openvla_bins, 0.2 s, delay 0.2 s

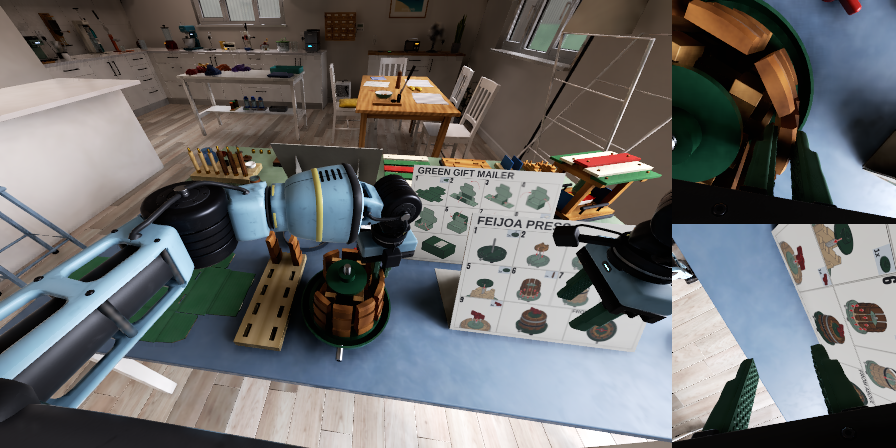R 411 145 386, 1 74 67, 33 -64 70, 48. L 103 114 527, 0 74 67, 99 -12 12, 13. Base. Camera 587, 0 -74 -67

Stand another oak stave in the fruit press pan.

128 128 128 128 128 128 111 128 128 128 128 128 128 0 128 128 128
